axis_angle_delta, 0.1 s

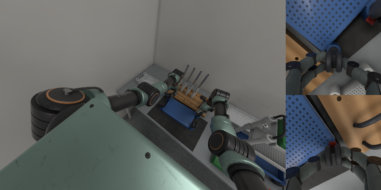R 633 -120 74, 0 0 -100, 84 -55 0, 23, tips 0 -20 145, 12 19 146, -12 21 146. L 642 150 74, 0 0 -100, -61 79 0, 23, tips 0 21 145, 12 -19 146, -12 -19 146. Base. Head 37 55. Camera 111 44 768, 45 35 -82, 61 -79 0

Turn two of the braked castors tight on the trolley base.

right position: 0.4 -0.2 0.0; rotation: 0.00 0.00 -1.00 30.5; gripper: 0.8; thumb: 0.0 1.4 -0.5; index: 0.0 -0.8 -0.2; middle: 0.0 -1.0 -0.4
left position: 0.3 -0.3 -0.1; rotation: 0.00 0.00 -1.00 30.5; gripper: 0.8; thumb: 0.0 -1.4 -0.5; index: 0.0 1.2 -0.4; middle: 0.0 0.8 -0.3
base: 0.0 0.0 0.0
